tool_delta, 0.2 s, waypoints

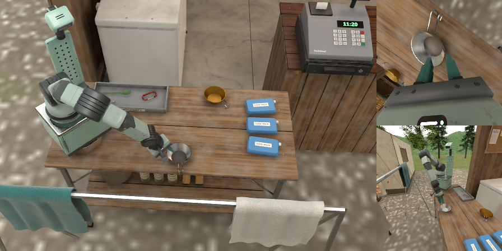R -90 1524 978, 31 92 23, -74 39 -55, 34. Camera 1610, 0 80 60, 100 0 0

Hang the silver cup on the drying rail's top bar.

R501502504500500500500
